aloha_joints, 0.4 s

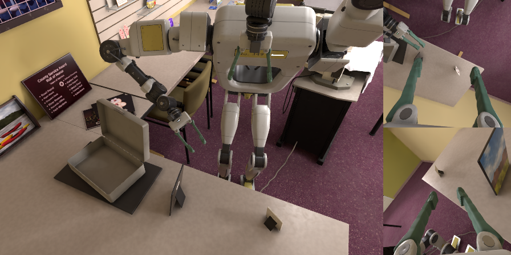R joints 58 84 -93 139 22 -8 -110, 390 -238 188, 61 67 -43, 50 -74 -44, 50. L joints 168 -2 -83 100 -84 48 -162, 351 -48 539, 0 0 -100, 0 100 0, 124. Torso joints 415. Camera 1147 -121 1035, -71 -13 -69, -15 99 -3
[2.933, -0.041, -1.445, 1.745, -1.461, 0.830, -2.824, 1.00, 1.019, 1.471, -1.626, 2.424, 0.389, -0.141, -1.916, 0.41, 0.415]

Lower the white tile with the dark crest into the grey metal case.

[2.930, -0.040, -1.444, 1.748, -1.459, 0.828, -2.821, 1.00, 1.392, 1.216, -1.564, 2.418, -0.123, -0.474, -1.591, 0.41, 0.415]
